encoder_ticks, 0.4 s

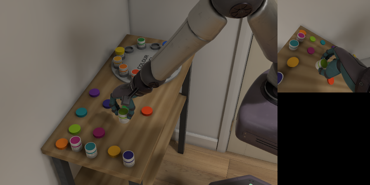R joints -59 44 -34 114 2 -3 38, 497 210 93, 0 0 -100, 100 -1 0, 29, tips 15 25 124, 24 70 125, 6 70 125, -10 40 61, -21 39 55. Torso joints 702. Base. Camera 11 785 848, 44 -60 -66, -83 -56 -4
1373,2550,1662,3350,2073,2012,2481,29,15,25,124,24,70,125,6,70,125,-10,40,61,-21,39,55,702,0,0,2048

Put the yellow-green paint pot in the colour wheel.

1658,2503,1789,3310,1968,2007,2399,15,16,37,121,23,62,123,6,63,123,-10,40,58,-21,40,52,702,0,0,2048
